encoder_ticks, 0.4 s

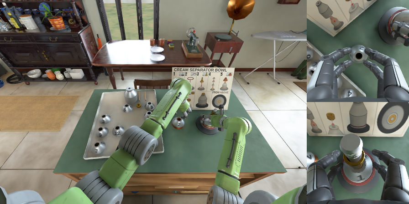R joints 27 -17 53 74 47 -84 85, 596 -363 65, 71 4 -71, 4 -100 -2, 77, tips 18 -51 147, 18 42 146, -18 45 146, -18 -47 147. L joints -34 33 49 21 35 -105 117, 605 -170 110, 21 -18 -96, -65 -76 0, 30, tips 18 23 146, 18 -23 146, -18 -22 146, -18 23 146. Torso joints 742. Base. Camera 114 -2 710, 70 0 -72, 0 -100 0
2361,1857,2653,2887,2582,1092,3015,77,18,-51,147,18,42,146,-18,45,146,-18,-47,147,1656,2428,2605,2281,2442,854,3382,30,18,23,146,18,-23,146,-18,-22,146,-18,23,146,742,0,0,2048

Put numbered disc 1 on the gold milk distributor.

2361,1857,2661,2886,2588,1080,3024,106,18,-62,147,18,62,147,-18,62,146,-18,-62,147,1728,2309,2735,2323,2512,794,3344,30,18,24,146,18,-23,146,-18,-23,146,-18,24,147,742,0,0,2048
